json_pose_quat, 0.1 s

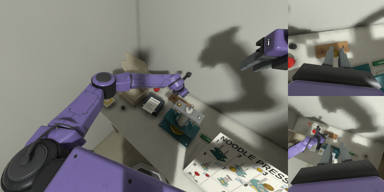R 499 -199 485, 50 6 -86, 11 -99 0, 28. L 636 -75 137, 43 -40 -81, -68 -74 0, 19. Base. Camera 121 25 693, 58 20 -79, 33 -94 0
{"right": {"position": [0.499, -0.199, 0.485], "rotation": [0.014, -0.964, -0.056, -0.260], "gripper": 0.028}, "left": {"position": [0.636, -0.075, 0.137], "rotation": [0.114, 0.886, -0.346, 0.289], "gripper": 0.019}, "base": [0.000, 0.000, 0.000]}

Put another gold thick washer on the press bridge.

{"left": {"position": [0.609, -0.065, 0.200], "rotation": [0.115, 0.886, -0.346, 0.285], "gripper": 0.000}}
